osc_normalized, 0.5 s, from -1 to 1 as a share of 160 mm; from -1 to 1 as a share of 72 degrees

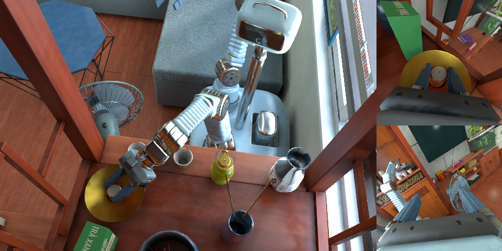R 378 -315 958, 39 92 -7, 87 -39 -31, 94. L 365 589 1081, 64 56 -53, 66 -75 1, 41. Camera 129 848 1966, 6 -49 -87, -99 -14 1

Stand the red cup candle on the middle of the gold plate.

[0.000, 0.000, 0.000, 0.000, 0.000, 0.000, -1.00, 0.002, 0.004, -0.019, 0.000, 0.000, 0.000, -0.19]
